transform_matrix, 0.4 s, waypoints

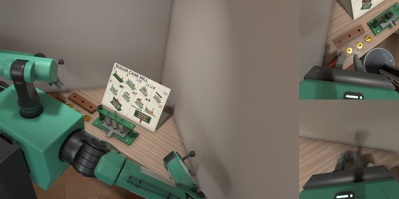R 547 -474 19, 51 -25 -82, -42 -91 1, 26. L 515 367 172, 29 -30 -91, -71 -71 0, 29. Base. Camera -395 -699 1443, 63 33 -71, 54 -84 8
right matrix: 0.746 -0.423 0.514 0.547 -0.344 -0.906 -0.246 -0.474 0.570 0.006 -0.822 0.019; gripper: 0.026
left matrix: 0.642 -0.708 0.294 0.515 -0.643 -0.706 -0.298 0.367 0.418 0.002 -0.908 0.172; gripper: 0.029
base: 0.000 0.000 0.000

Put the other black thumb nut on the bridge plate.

right matrix: 0.752 -0.412 0.516 0.548 -0.339 -0.911 -0.234 -0.429 0.566 0.001 -0.824 0.063; gripper: 0.000
left matrix: 0.642 -0.708 0.294 0.515 -0.643 -0.706 -0.298 0.367 0.419 0.002 -0.908 0.172
